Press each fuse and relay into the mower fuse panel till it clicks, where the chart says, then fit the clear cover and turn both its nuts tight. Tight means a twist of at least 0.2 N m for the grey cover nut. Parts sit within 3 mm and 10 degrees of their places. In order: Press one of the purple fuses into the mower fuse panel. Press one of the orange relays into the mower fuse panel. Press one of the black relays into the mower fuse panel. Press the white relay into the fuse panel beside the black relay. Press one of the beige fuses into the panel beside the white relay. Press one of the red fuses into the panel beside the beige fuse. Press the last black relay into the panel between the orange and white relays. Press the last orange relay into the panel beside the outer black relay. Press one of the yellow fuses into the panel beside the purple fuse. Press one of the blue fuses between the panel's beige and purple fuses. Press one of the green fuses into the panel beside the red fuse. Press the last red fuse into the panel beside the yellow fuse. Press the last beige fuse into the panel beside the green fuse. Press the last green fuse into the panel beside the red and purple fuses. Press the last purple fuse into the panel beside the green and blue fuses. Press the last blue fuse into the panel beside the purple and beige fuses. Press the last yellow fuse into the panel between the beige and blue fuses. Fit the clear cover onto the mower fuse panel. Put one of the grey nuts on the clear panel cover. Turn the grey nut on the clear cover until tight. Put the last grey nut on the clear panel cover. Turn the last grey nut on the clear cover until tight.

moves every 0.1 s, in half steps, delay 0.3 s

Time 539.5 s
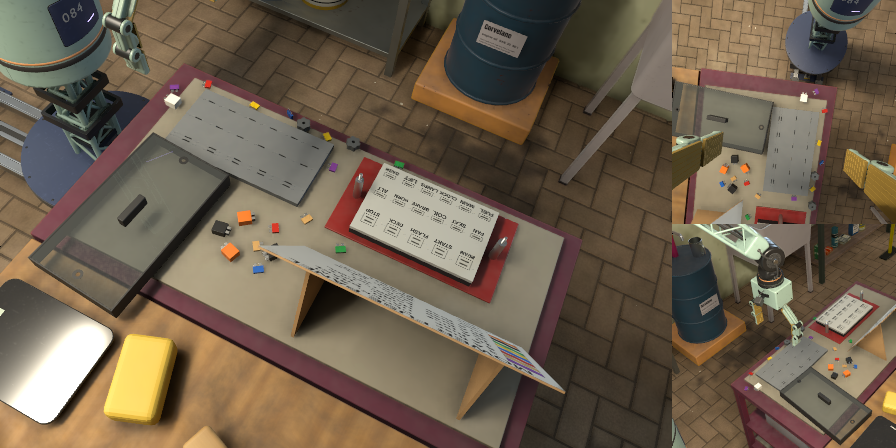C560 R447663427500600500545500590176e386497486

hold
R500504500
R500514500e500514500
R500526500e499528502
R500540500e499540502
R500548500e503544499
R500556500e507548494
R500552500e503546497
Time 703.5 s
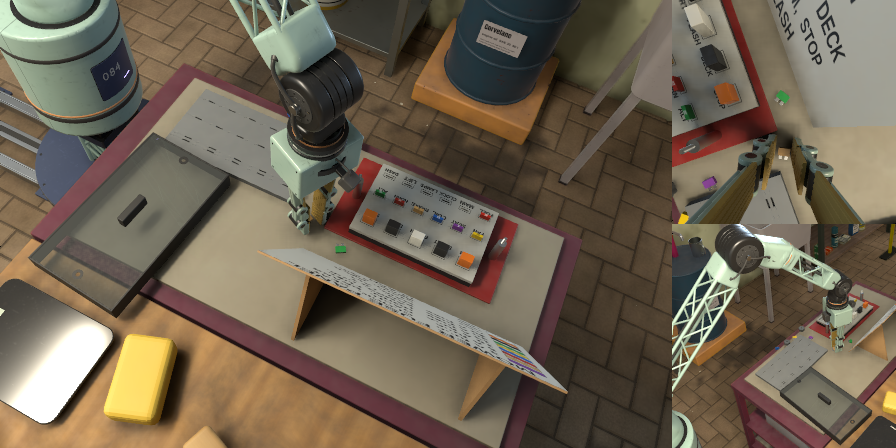C560 R504727382500600500420500440026e437569445

hold
hold
hold
R501502498500500500495
hold
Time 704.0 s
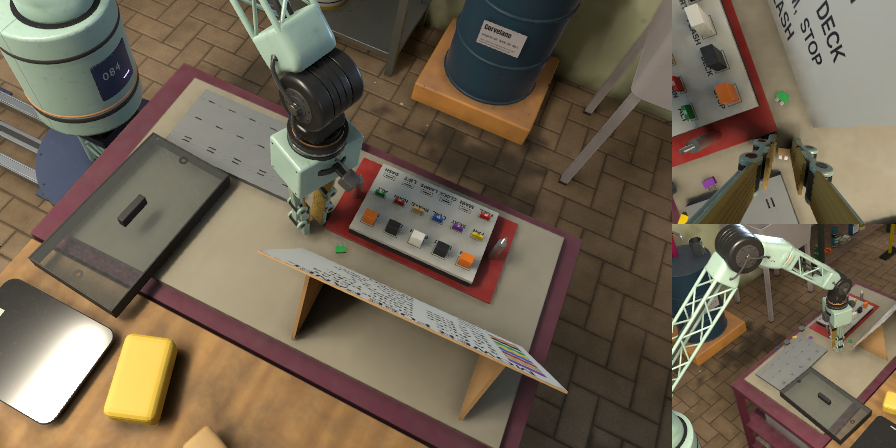C560 R504727382500600500420500440018e437569445

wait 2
R499500502500506500500
R497496503500514500500
R495496507500528500500
R494496509500538500500
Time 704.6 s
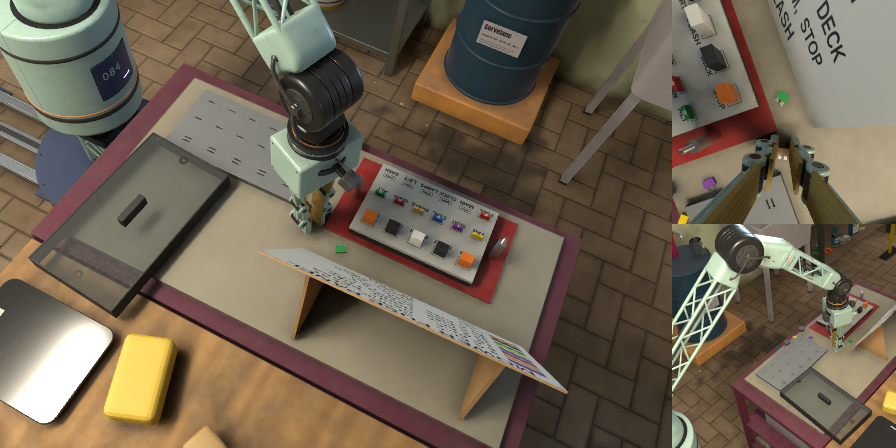C560 R504727382500600500420500440018e437569445

R494502509500534500500
R495506507500520500500
R498506504500508500500
R500502500500502500510
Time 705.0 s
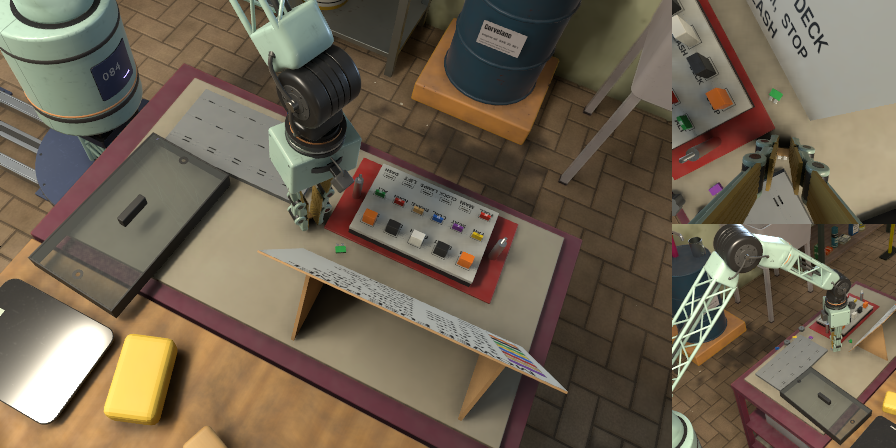C560 R503726383500600500409500458018e436568446

R500502500500500500507
hold
hold
hold
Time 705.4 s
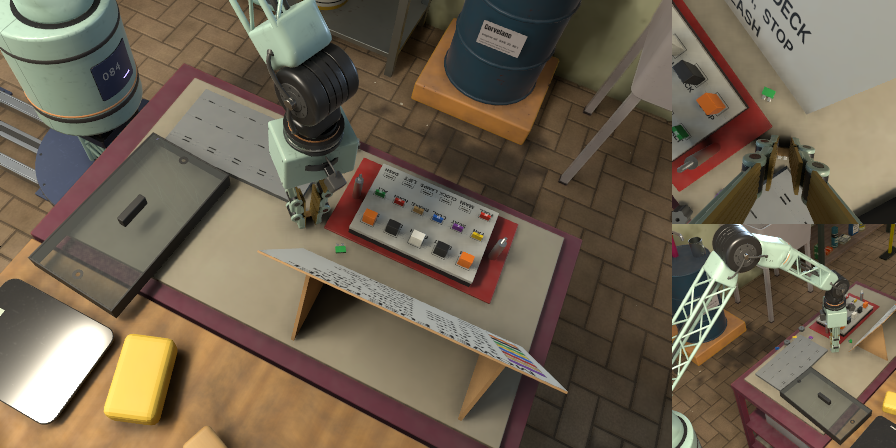C560 R503727383500600500407500463024e436568446

hold
R500502500
R501500498
R502500496
R502498494
R502496494
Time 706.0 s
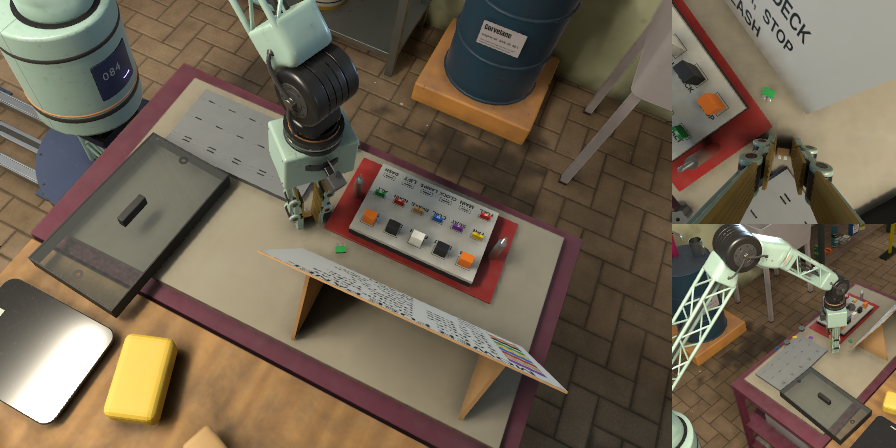C560 R503727383500600500407500463025e436568446

hold
R501500498
hold
hold
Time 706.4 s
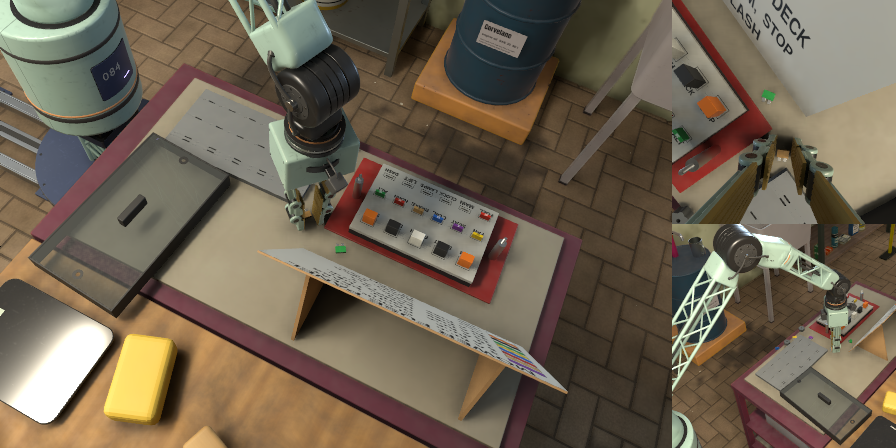C560 R503726382500600500407500463025e436568446

R502502501
R502506501
hold
hold
R500504500500498500490
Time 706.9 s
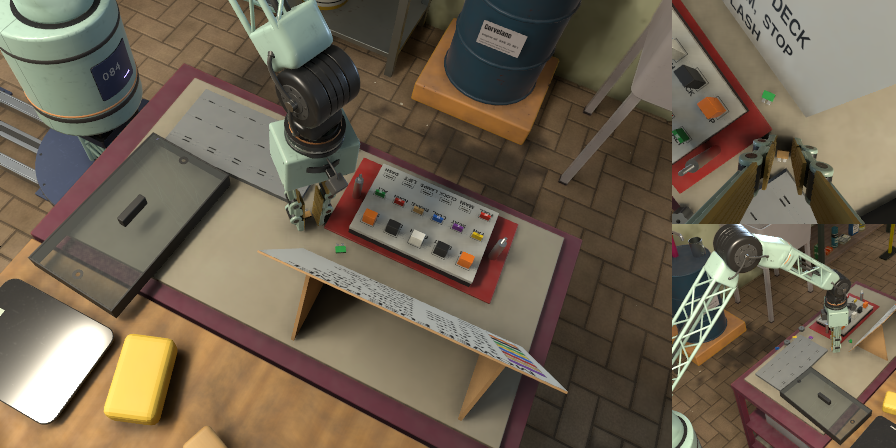C560 R503727382500600500407500463025e436568446

R500504500500498500490
R500504500500500500490
R500504500500500500490
R500502500500500500491
R500502500500500500491
